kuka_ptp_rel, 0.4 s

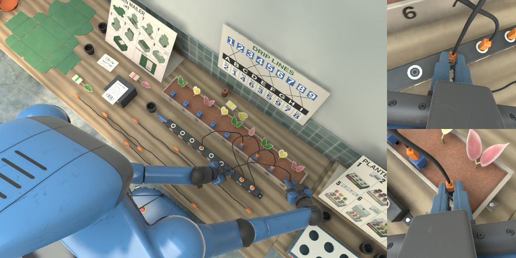R joints 37 29 48 47 -78 -98, 589 -399 101, 47 55 -69, 76 -65 0, 11. L joints -50 7 72 -23 -38 33, 468 -161 58, 62 -36 -70, -50 -86 0, 11. Torso joints 802. Base. Camera 103 -252 1510, 27 23 -94, 64 -77 0

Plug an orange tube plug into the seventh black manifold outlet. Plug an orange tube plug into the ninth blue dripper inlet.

R: PTP_REL {A1 -0.01, A2 -0.06, A3 0.17, A4 -0.02, A5 -0.06, A6 0.09}
R: GRIP(0.0)
L: PTP_REL {A1 0.05, A2 -0.06, A3 0.16, A4 0.09, A5 -0.07, A6 -0.13}
L: GRIP(0.0)
